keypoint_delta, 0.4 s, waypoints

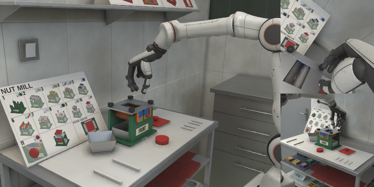R 1 320 1228, -2 100 3, -77 -4 64, 31, tips 22 40 176, 34 93 178, 9 93 178, -14 57 94, -30 55 85. Base. Camera 530, 0 27 96, 100 -2 0

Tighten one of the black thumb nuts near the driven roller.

R523499489511501513482500476t500499500i500500500m500500500r500500500l500500500 B500500500
